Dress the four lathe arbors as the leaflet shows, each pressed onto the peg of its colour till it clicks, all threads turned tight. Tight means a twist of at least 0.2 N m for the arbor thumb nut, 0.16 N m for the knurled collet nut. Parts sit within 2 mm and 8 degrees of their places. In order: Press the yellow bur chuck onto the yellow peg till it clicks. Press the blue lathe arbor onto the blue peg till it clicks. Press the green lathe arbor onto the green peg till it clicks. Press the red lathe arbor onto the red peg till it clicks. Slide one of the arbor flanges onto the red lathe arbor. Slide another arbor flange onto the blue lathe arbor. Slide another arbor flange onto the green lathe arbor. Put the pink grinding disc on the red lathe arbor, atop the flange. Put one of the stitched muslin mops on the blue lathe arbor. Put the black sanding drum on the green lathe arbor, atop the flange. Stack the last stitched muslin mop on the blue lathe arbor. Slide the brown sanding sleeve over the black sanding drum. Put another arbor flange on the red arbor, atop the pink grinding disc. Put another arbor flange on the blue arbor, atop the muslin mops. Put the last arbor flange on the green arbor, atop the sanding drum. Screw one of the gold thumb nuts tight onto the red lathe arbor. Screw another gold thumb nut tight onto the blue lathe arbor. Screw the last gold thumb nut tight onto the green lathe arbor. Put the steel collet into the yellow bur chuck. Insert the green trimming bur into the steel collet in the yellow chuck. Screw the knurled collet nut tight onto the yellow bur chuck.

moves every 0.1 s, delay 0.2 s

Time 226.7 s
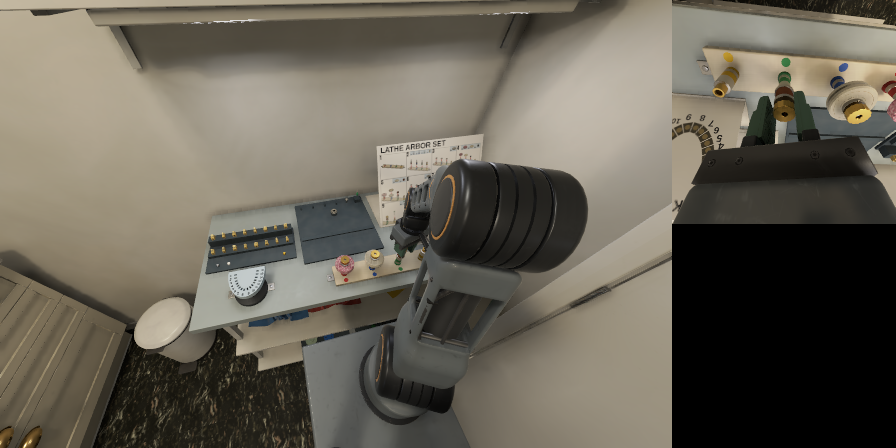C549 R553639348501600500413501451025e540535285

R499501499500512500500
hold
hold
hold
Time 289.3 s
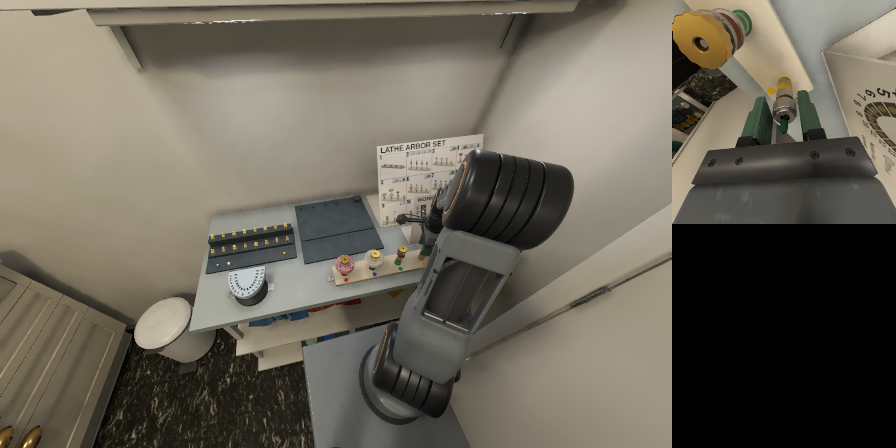C549 R573645354500600500504500600033e548539296

R500500500500445500500
R500500500500448500500
R500500500500467500500
hold
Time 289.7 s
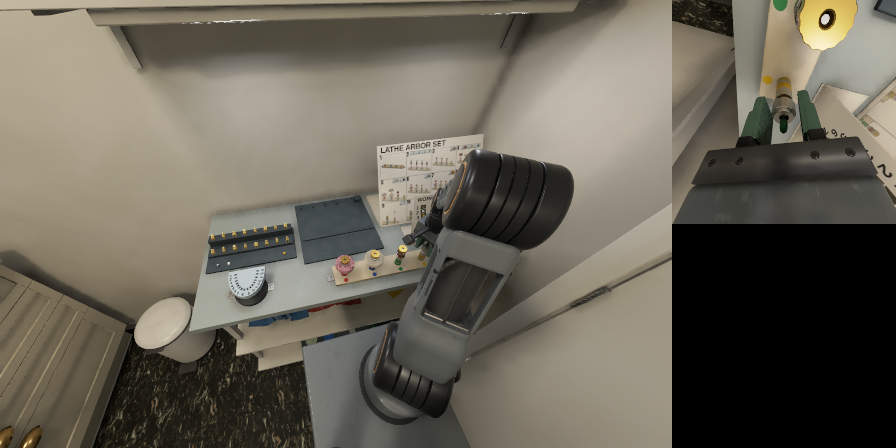C549 R573645354500600499431501572033e548539296

R500500500501498500500
R500500500501500500466
hold
hold
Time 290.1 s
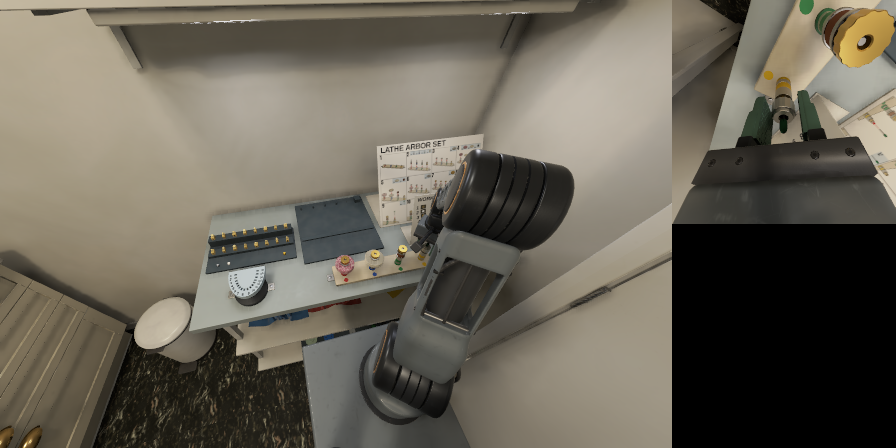C549 R573645354500600500418500557033e548539296

hold
R500500500500504500500
R500500500500523500500
R500500500500543500500
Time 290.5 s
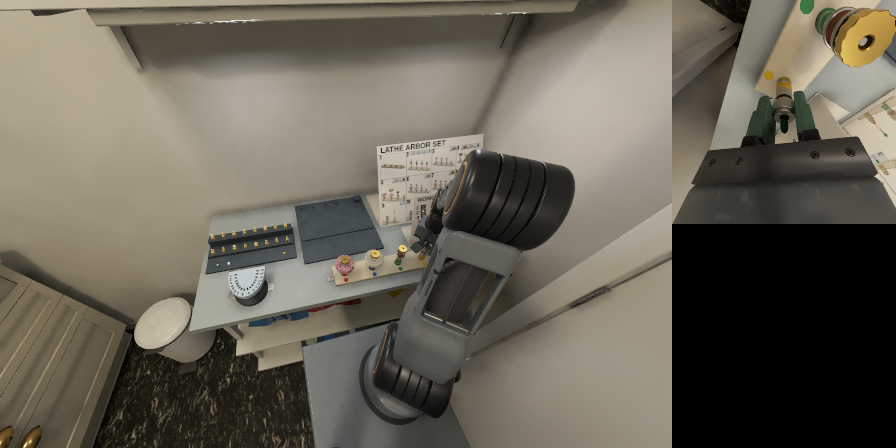C549 R573645354500600500418500557025e548539295

R500500500500553500500
R500500500500555500500
R500500500500555500500
R500500500500555500500
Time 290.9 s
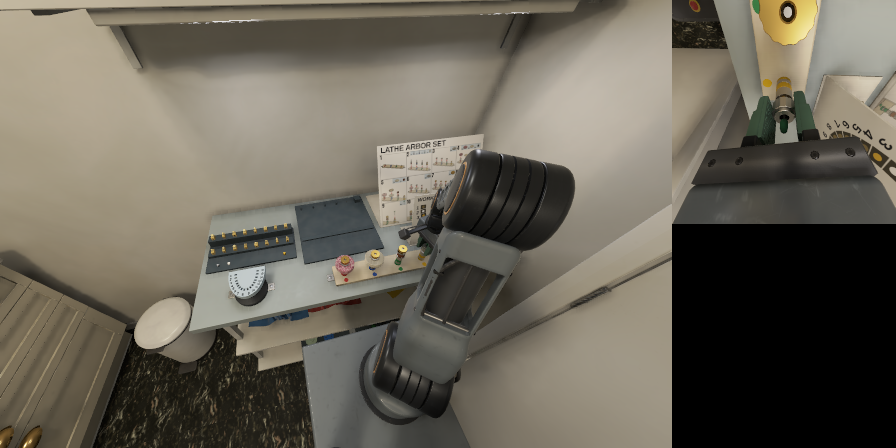C549 R573645354501600500467500594025e548539295

R500500500500555500500
R500500500500555501500
R500500499500555501500
R500500499500555500500
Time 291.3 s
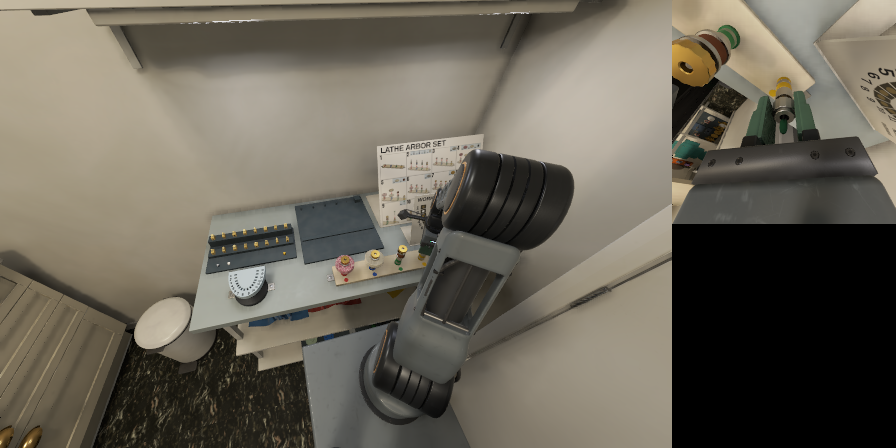C549 R573645354501600500546500589025e548539296

R500500499500555500500
R499500499500555500500
R499500499500556500500
R499500499500556501500
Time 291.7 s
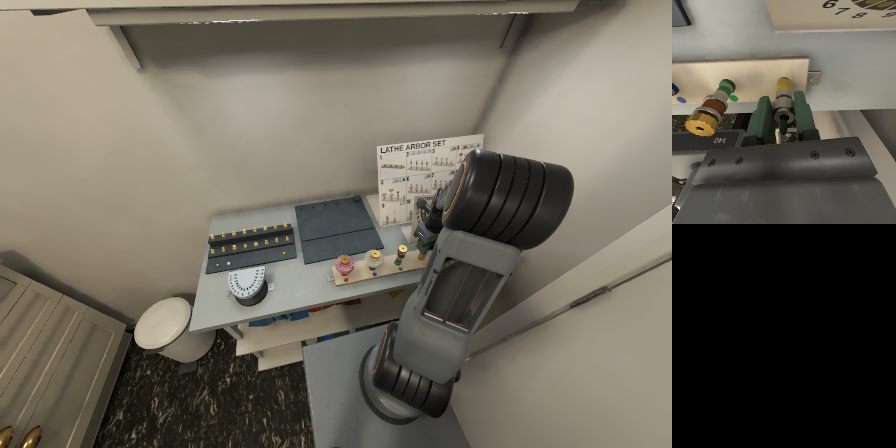C549 R573645354501600500596499528025e548539296

R499500499500555500500
R499500499500555500500
R499500499500555501500
R499500499500555500500
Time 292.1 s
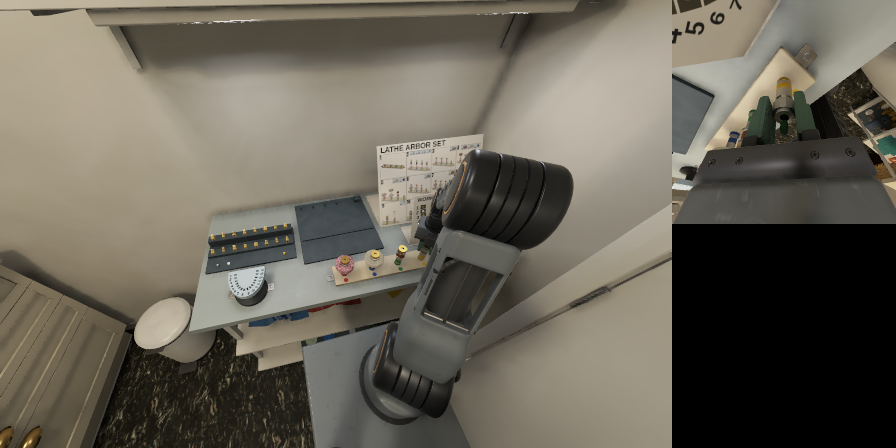C549 R573645354501600500586499449025e548539296

R498500499500555500500
R498500499501555500500
R498500499501556500500
R498500499500555501500
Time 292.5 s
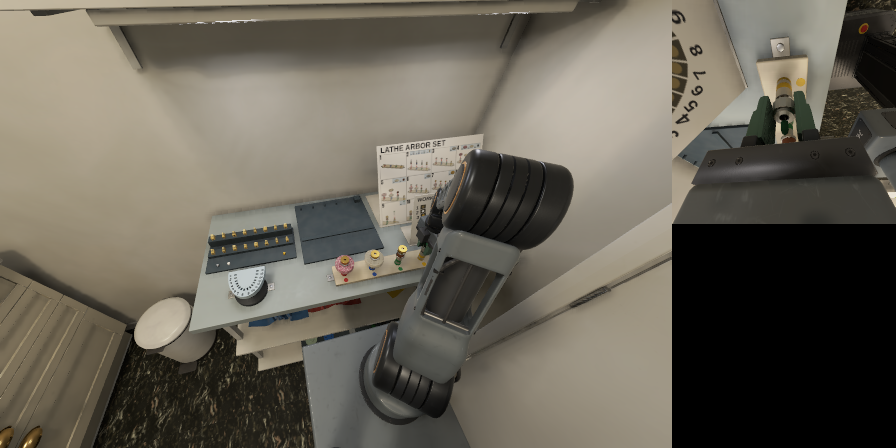C549 R573645354501600499532499405025e548539296

R498500500500555501500
R498500500500552500510
R498500500501533500508
hold
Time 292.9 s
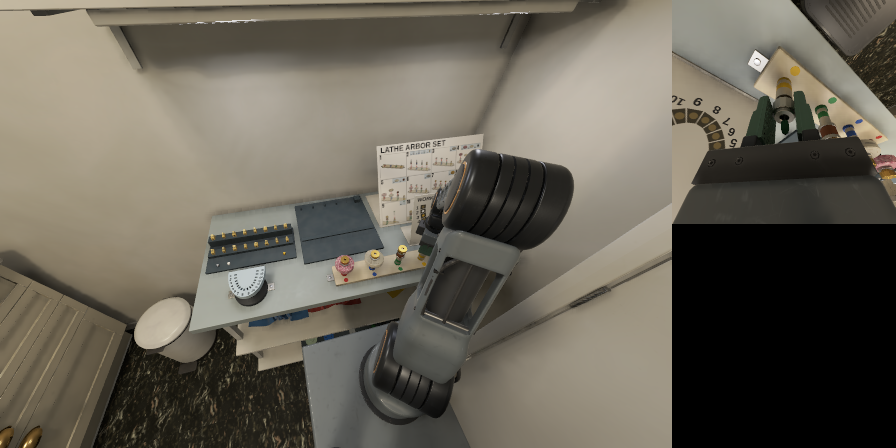C549 R573645354501600499453500412025e548539296

hold
hold
hold
hold
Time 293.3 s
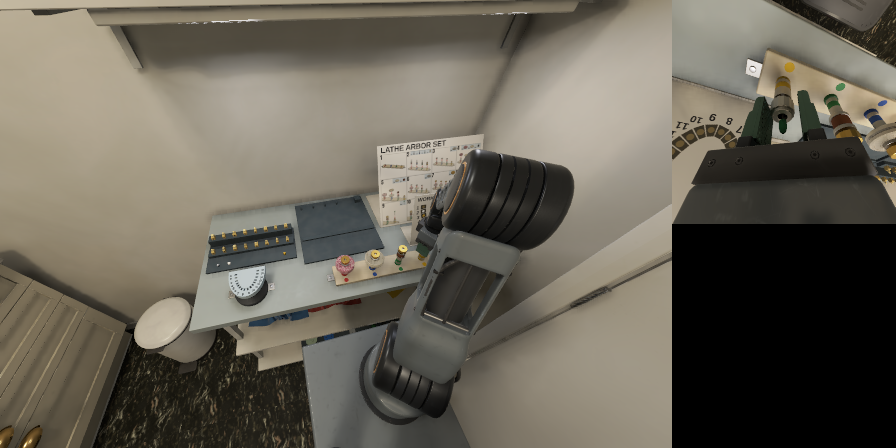C549 R573645354501600500430501429033e548539296

hold
R500500500500478500500
R500500500499455500500
R500500500499446500500
R500500500500445500500
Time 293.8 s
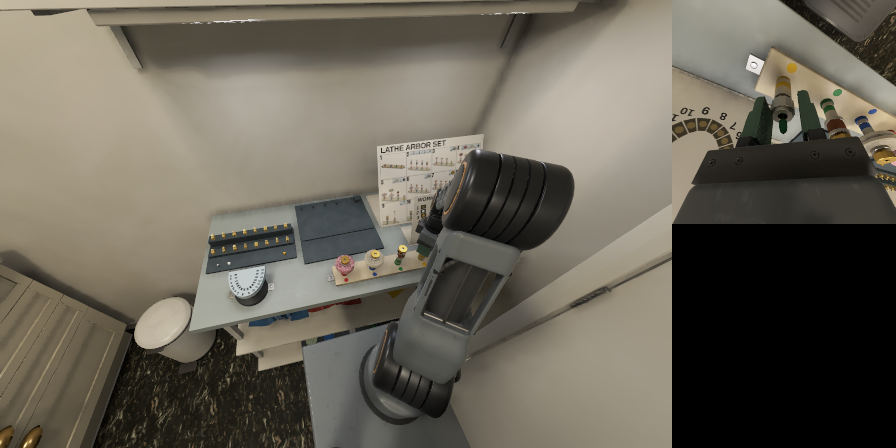C549 R573645354501600500447500415033e548539296

R500500500500445500500
R500500500500445500500
R500500500500444500500
R500500500500445500500
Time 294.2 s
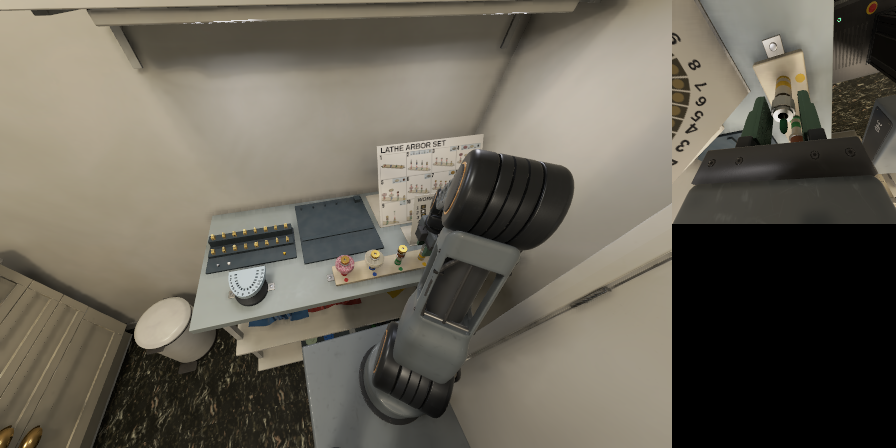C549 R573645354501600500525500403033e548539296

R500500500500445500500
R500500500500445500500
R501500500500445500500
R500499500500445500500
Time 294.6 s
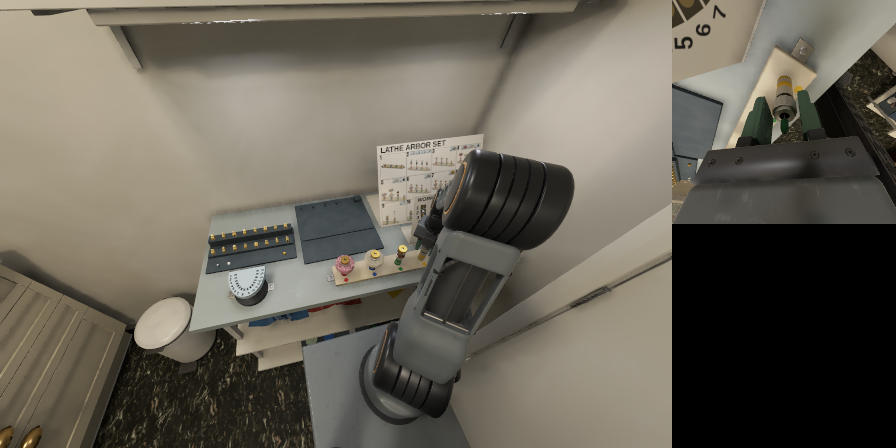C549 R573645354500600500588500452033e548539296

R500500500500445499500
R500500500500445499500
R500500500499445500500
R500500500499445500500
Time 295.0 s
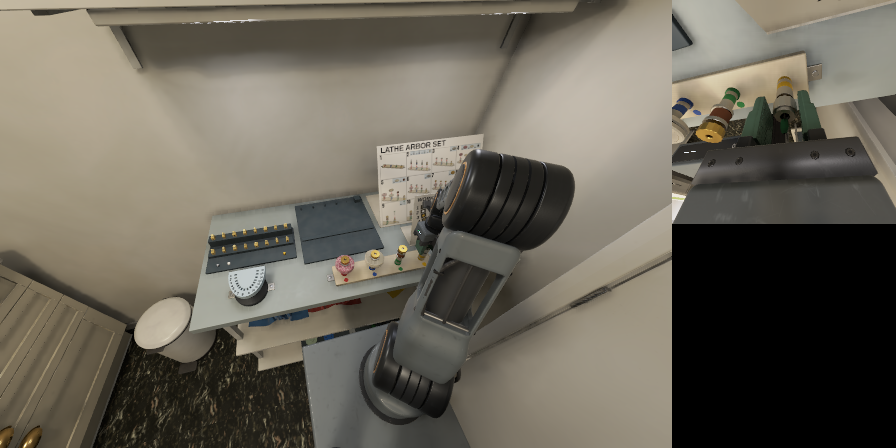C549 R573645354501600500595499530033e548539296

R500500500500445500500
R500499500500445500500
R500499500500445500500
R500500500500445500500
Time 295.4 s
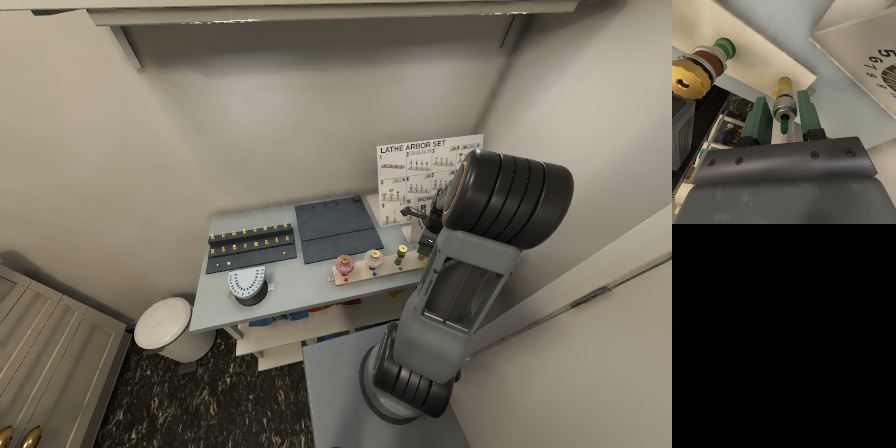C549 R573645354500600500544500590033e548539296

R500500500500445500500
R500500500500445500500
R500500500500445500500
R500500500500449500500
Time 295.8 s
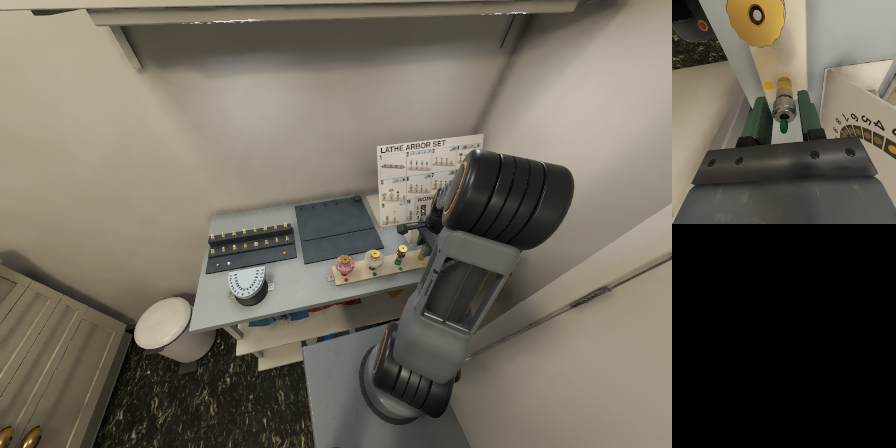C549 R573645354500600500464501593033e548539296

R500500500500467500500
hold
hold
R500500500500500500466
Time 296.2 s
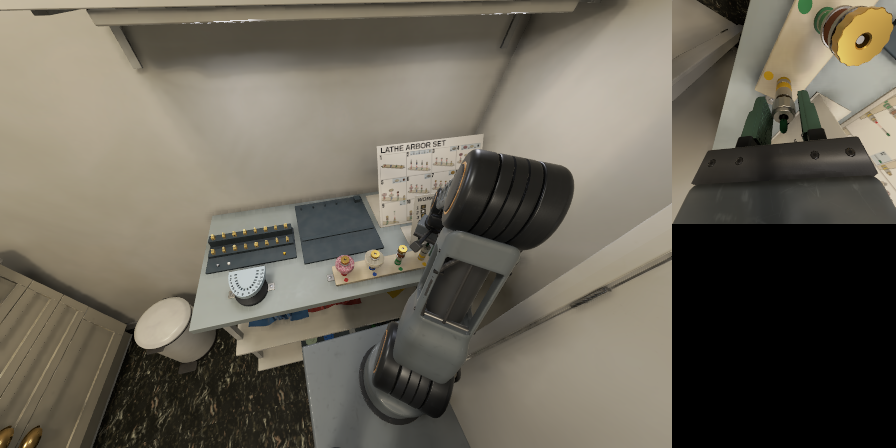C549 R573645354501600500418501557033e548539296

hold
hold
hold
hold
hold
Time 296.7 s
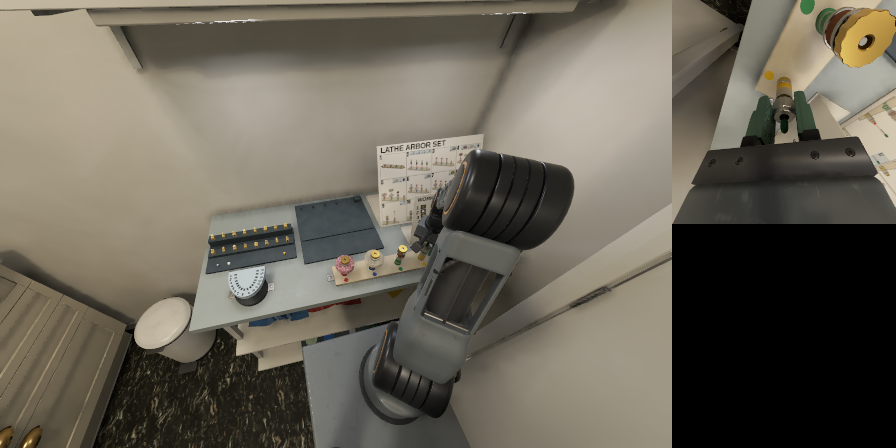C549 R573645354501600499418501557026e548539296

R500500500500504500500
R500500500500523500500
R500500500500543500500
R500500500500553500500
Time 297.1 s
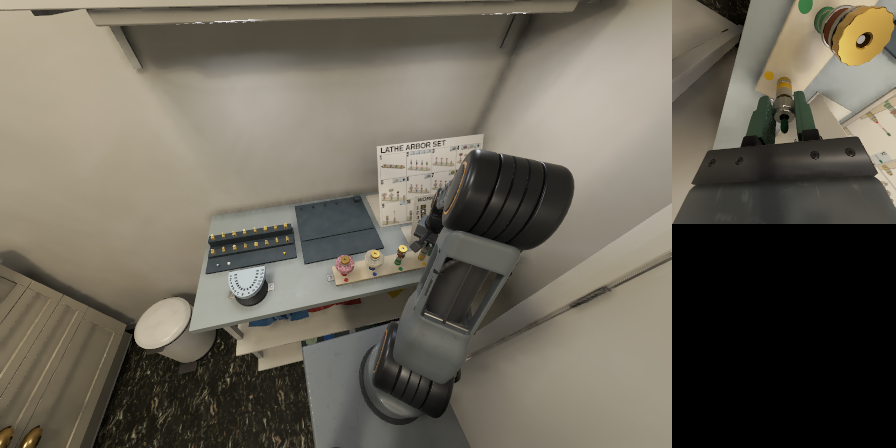C549 R573645354501600500421501562025e548539296

R500500500500555500500
R500500500500555500500
R500500500500555500500
R500500500500555500500
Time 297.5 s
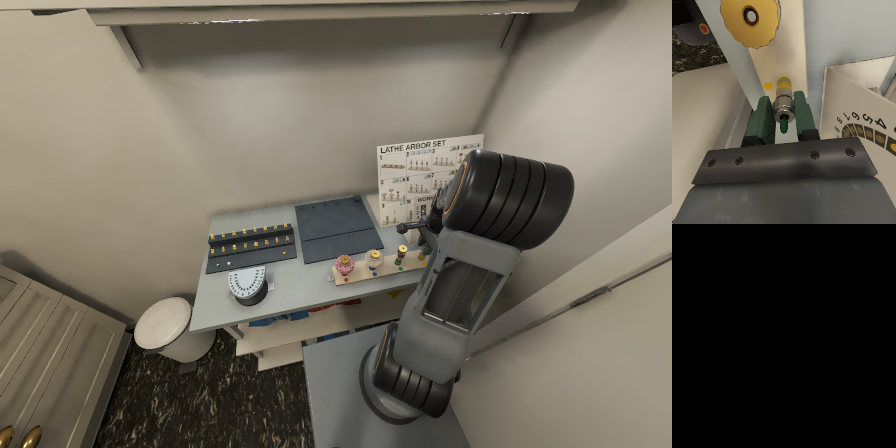C549 R573645354500600500487500599025e548539296

R500500500500555500500
R500500499500556500500
R500500499500555500500
R500500499500555500500
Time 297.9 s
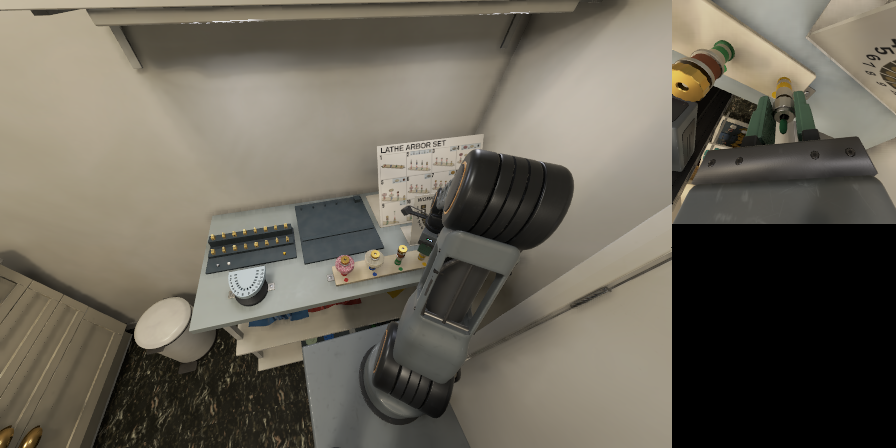C549 R573645354500600500555500584025e548539296

R500500499500555500500
R499500499500556500500
R499500499500555500500
R499500499500555500500
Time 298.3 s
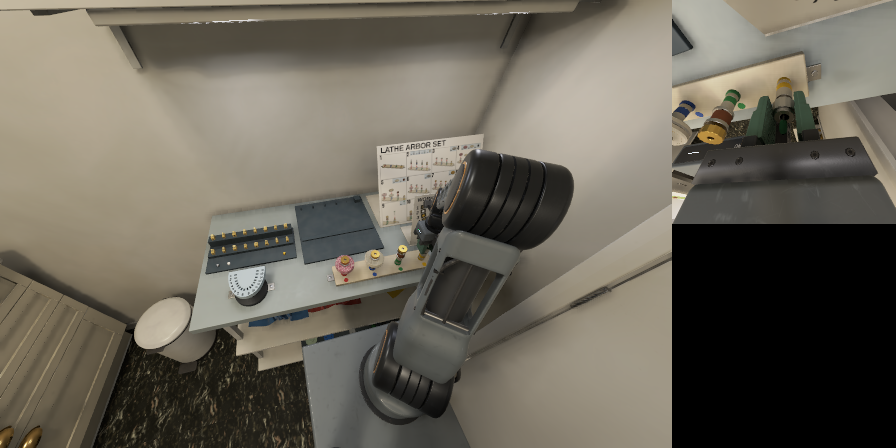C549 R573645354500600500600500507025e548539296

R499500499500555500500
R499500499500555500500
R499500499500555500500
R498500499500555500500
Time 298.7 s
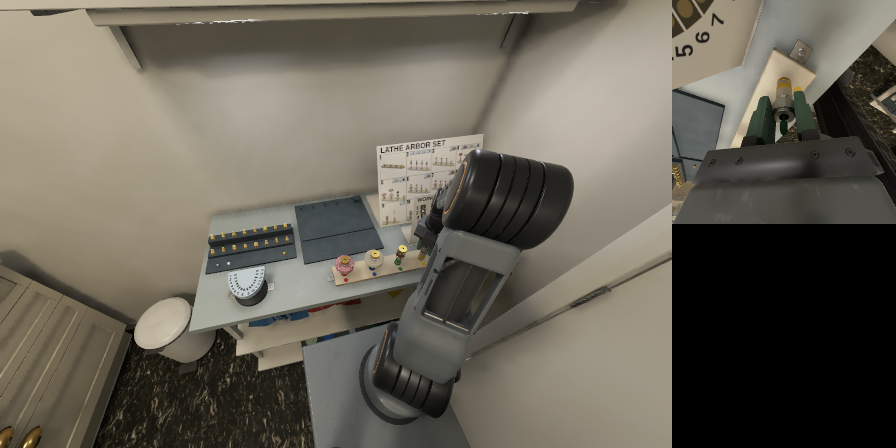C549 R573645354501600500574500433025e548539296

R498500499500556500500
R498500499500555500500
R498500500500555500500
R498500500500555500500
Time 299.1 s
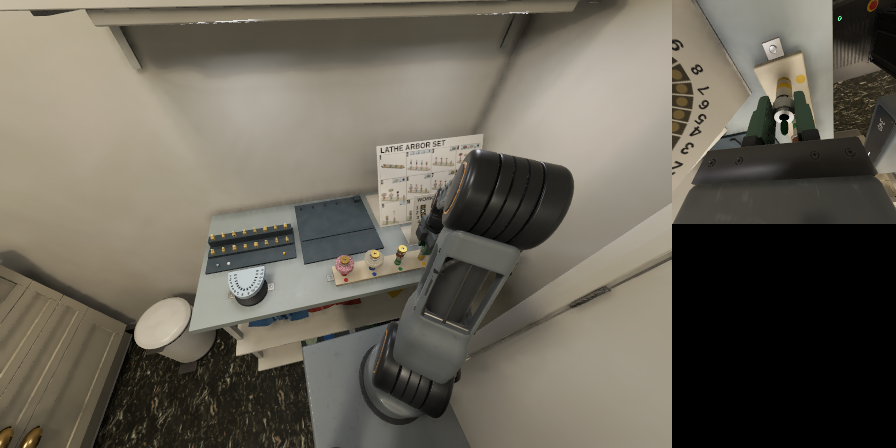C549 R573645354501600500501500400025e548539296

R498500500500552500510
R498500500500533500508
R498500500500512500500
hold
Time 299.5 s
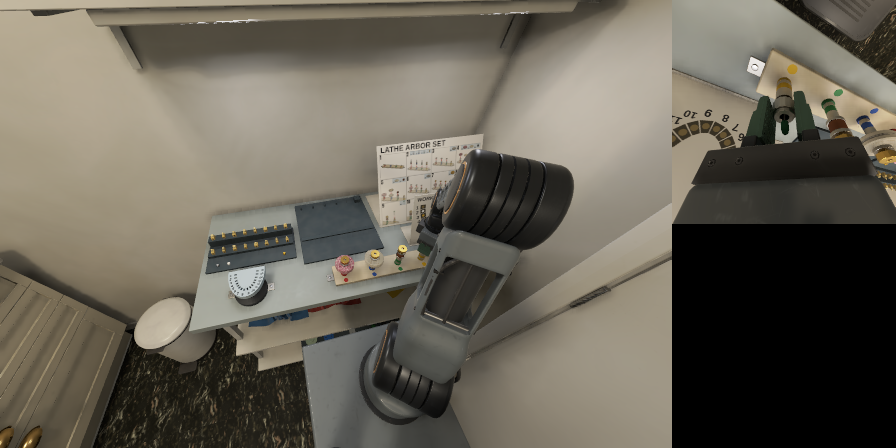C549 R573645354501600499432500426026e548539296

hold
hold
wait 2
R500500500500477500500
R500500500500455500500
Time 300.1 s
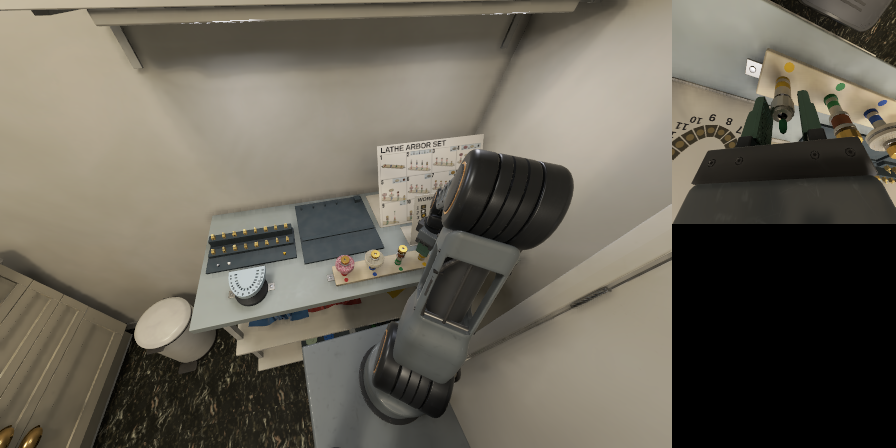C549 R573645354501600499429500429033e548539296

R500500500500446500500
R500500500500445500500
R500500500500444500500
R500500500500444500500
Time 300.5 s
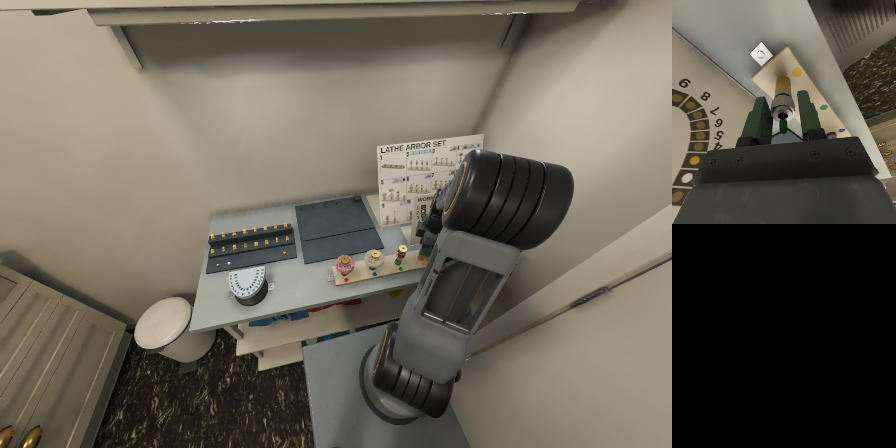C549 R573645354501600500484500401033e548539296

R500500500500445500500
R500500500500445500500
R500500500499445500500
R500500500499445500500
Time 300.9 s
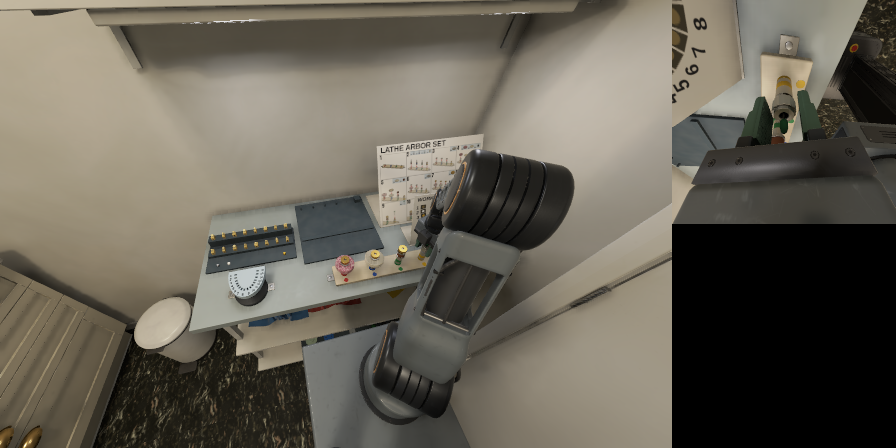C549 R573645354501600500561500421033e548539296

R500500500500445500500
R500499500500445500500
R500499500500445500500
R500500501500445500500
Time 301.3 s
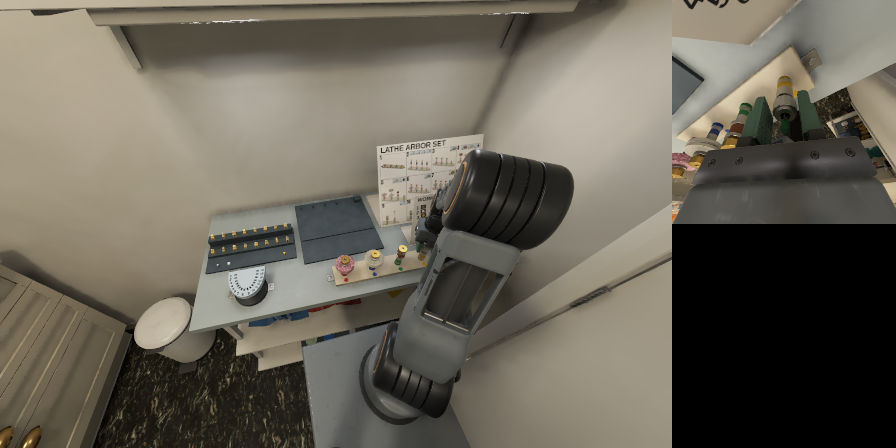C549 R573645354500600500600500490033e548539296

R501500500500445500500
R500500500500445500500
R500500500500445500500
R500500500500445500500
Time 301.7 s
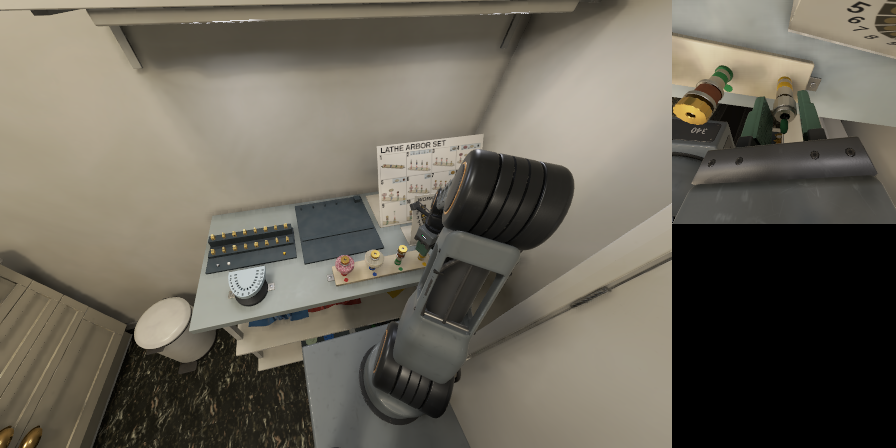C549 R573645354500600500582500558033e548539296

R500500500500444500500
R500500500500445500500
R500500500500445500500
R500499500500445500500
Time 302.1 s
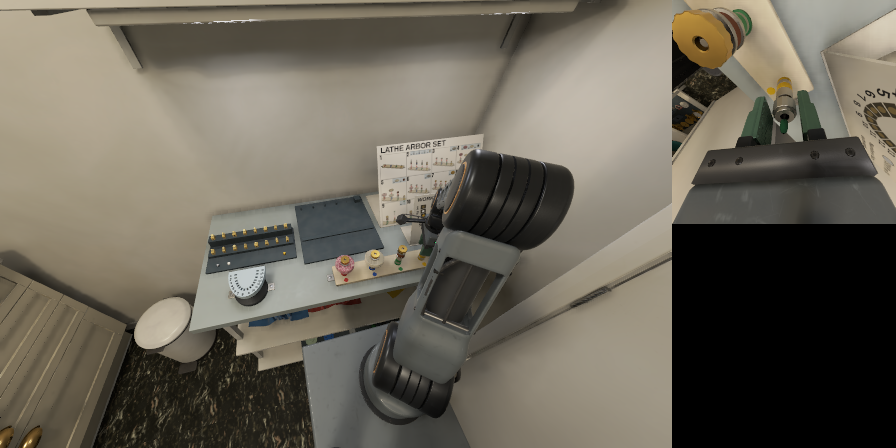C549 R573645354500600500503500600033e548539296

R500499500500445500500
R500500500500449500500
R500500500500468500500
R500500500500488500500
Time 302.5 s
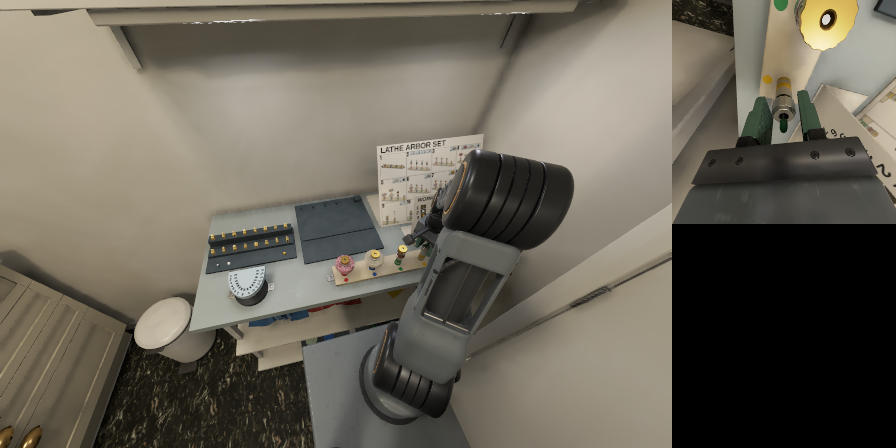C549 R573645354500600499430501572033e548539296

hold
R500500500501500500466
hold
hold
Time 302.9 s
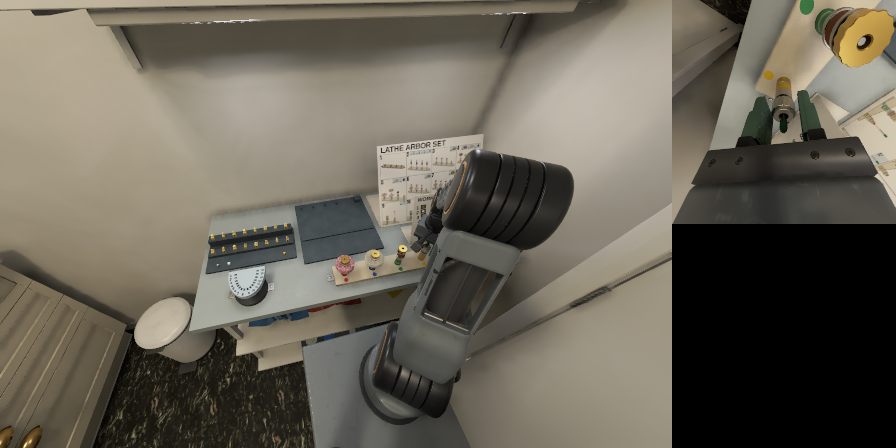C549 R573645354500600499418501557033e548539296

hold
hold
hold
R500500500500504500500
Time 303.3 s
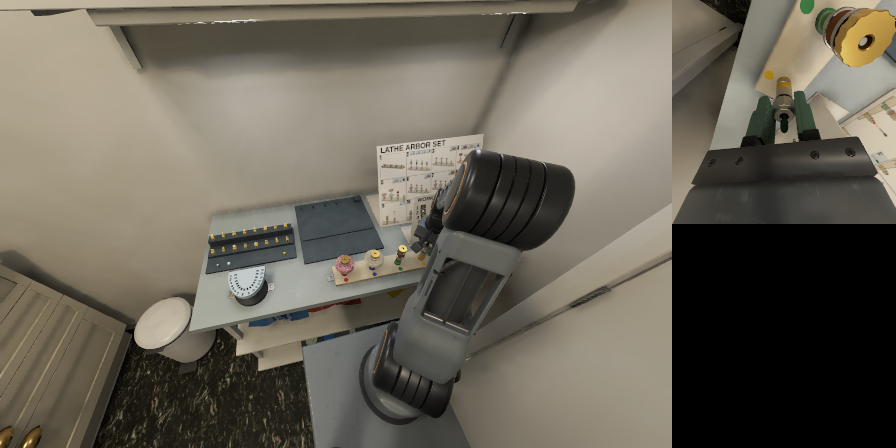C549 R573645354500600500418500557026e548539295

R500500500500523500500
R500500500500543500500
R500500500500553500500
R500500500500555500500
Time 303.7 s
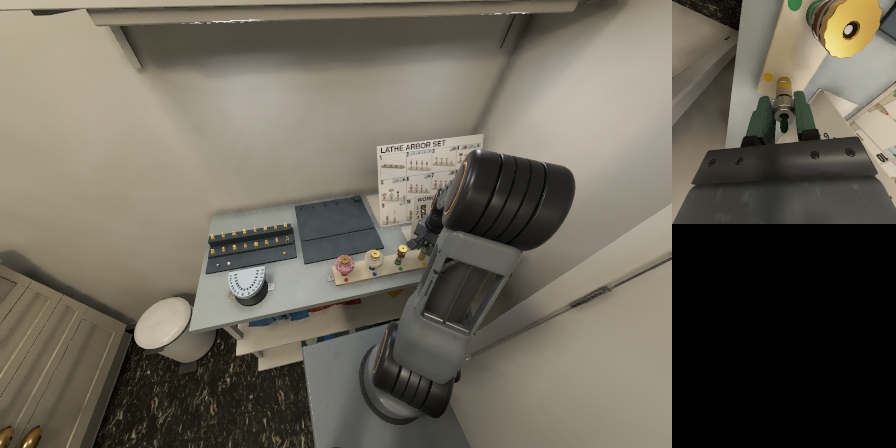C549 R573645354500600500433500574026e548539295

R500500500500555500500
R500500500500555500500
R500500500500555501500
R500500500500555501500
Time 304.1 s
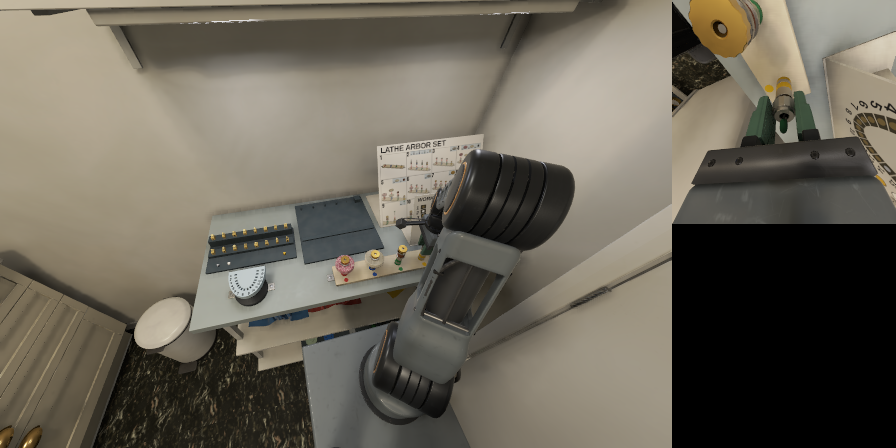C549 R573645354501600500507500600026e548539295

R500500499500555500500
R500500499500555500500
R500500499500555500500
R499500499500555500500
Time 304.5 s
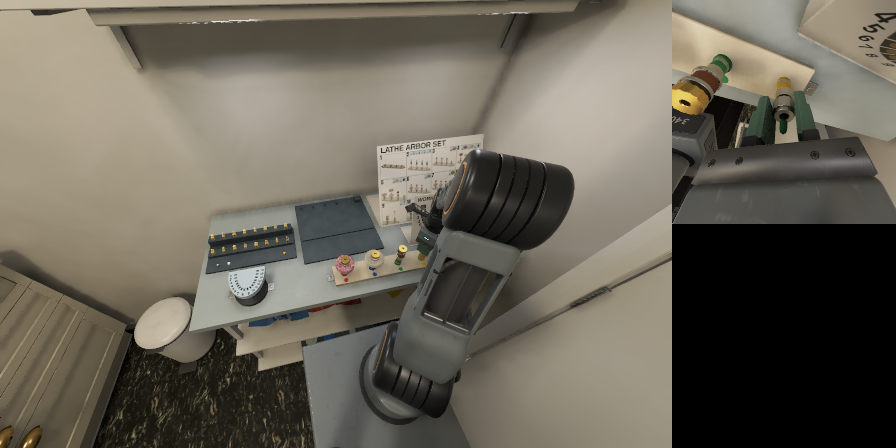C549 R573645354501600500570499571026e548539295

R499500499500555501500
R499501499500556501500
R499501499500555500500
R499501499500555500500
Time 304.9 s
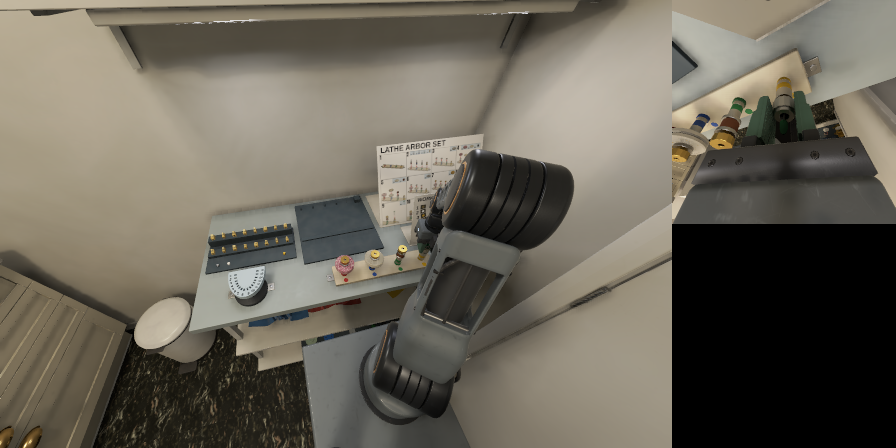C549 R573645354501600500599499488026e548539296

R499501499500555501500
R499501499500556501500
R498501499500555500500
R498501499500555500500
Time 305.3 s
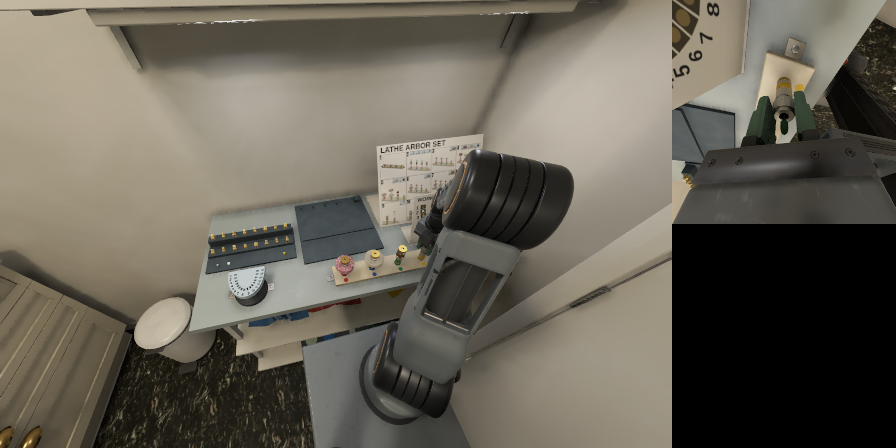C549 R573645354501600500559499419026e548539296

R498501499500555501500
R498501499500555501500
R498501500500555500500
R498501500500552500510
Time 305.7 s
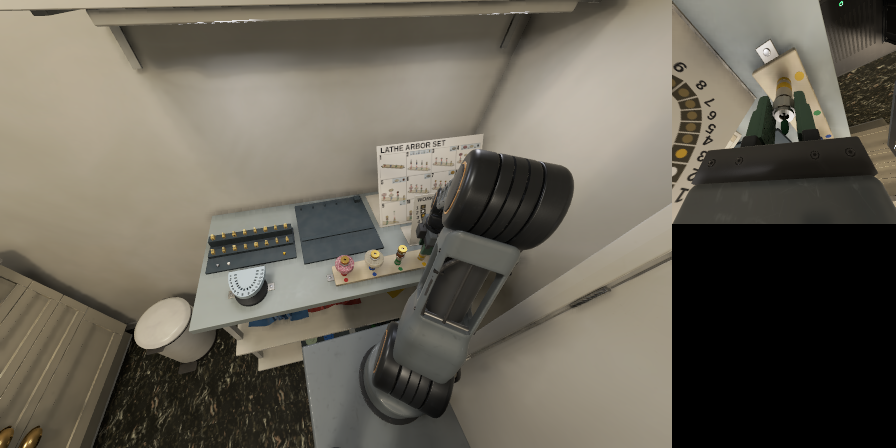C549 R573645354501600500482500402026e548539296

R498501500501533500508
hold
hold
hold
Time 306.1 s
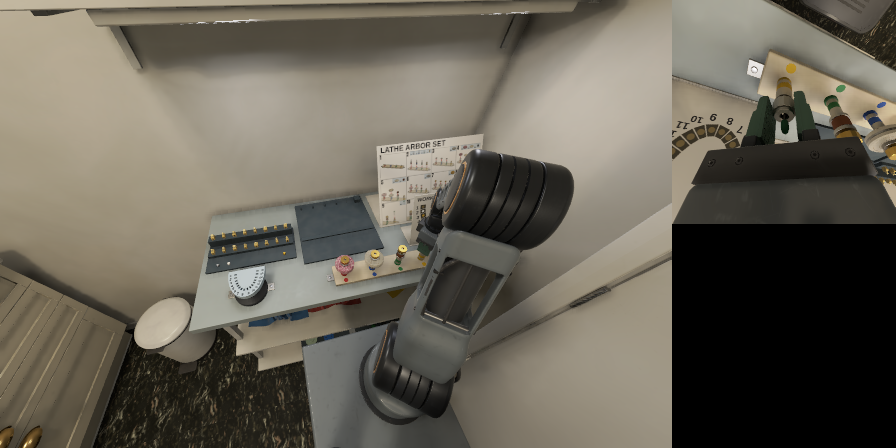C549 R573645354501600500430501429026e548539296

hold
hold
hold
R500499500500478500500
R500499500500455500500
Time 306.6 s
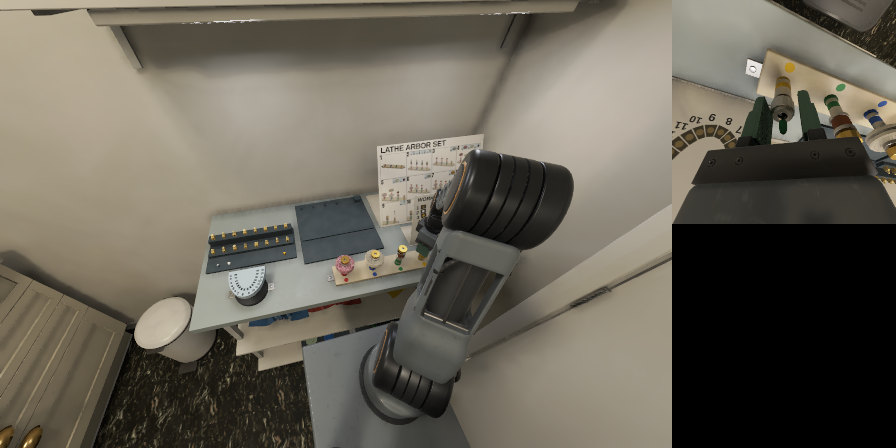C549 R573645354501600500430501429034e548539296

R500500500500445500500
R500500500499445500500
R500500500499445500500
R500500500500445500500
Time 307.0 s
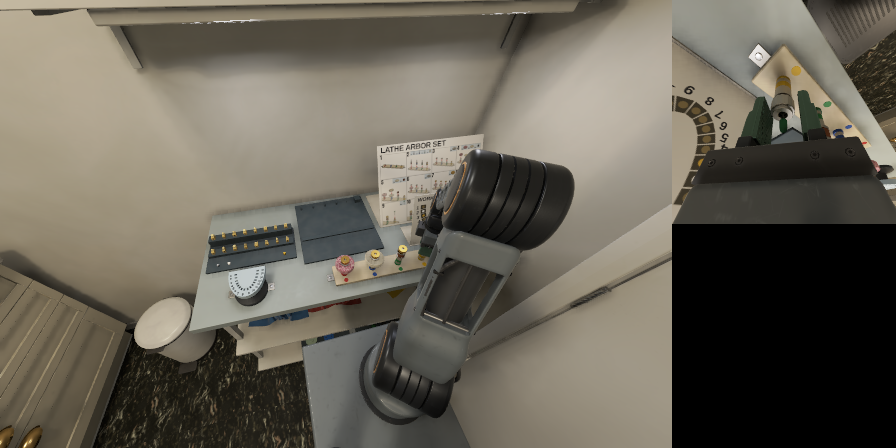C549 R573645354501600500475500403034e548539296

R500500500500445500500
R500500500500445500500
R500500500500445500500
R501500500500445500500
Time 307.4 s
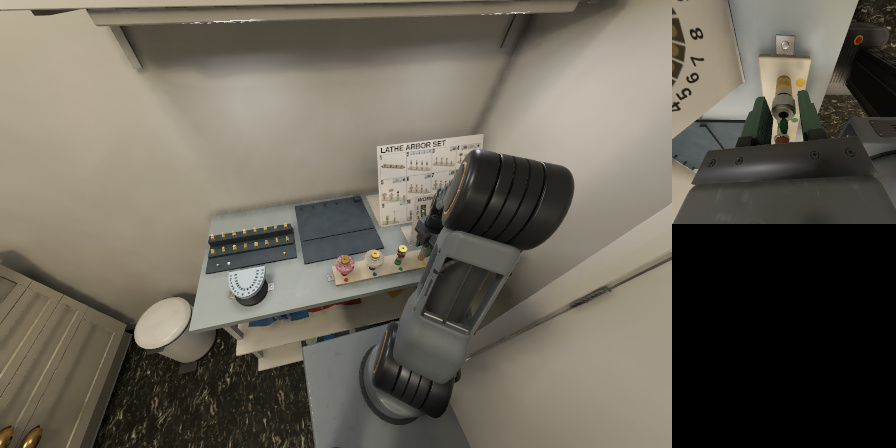C549 R573645354501600500553500415034e548539296

R500500500500445500500
R500500500500445500500
R500500500500445500500
R500499500500446500500
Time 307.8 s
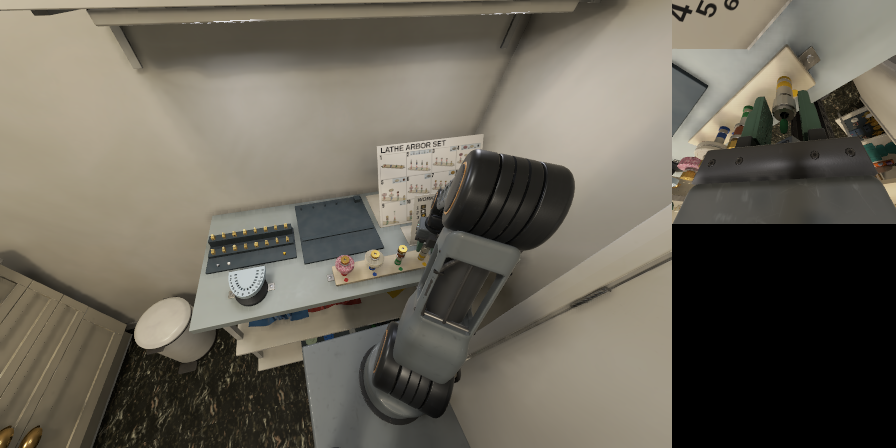C549 R573645354500600500598500481034e548539296

R500500500500445499500
R500500500500445499500
R500500500500445500500
R500500500500445500500
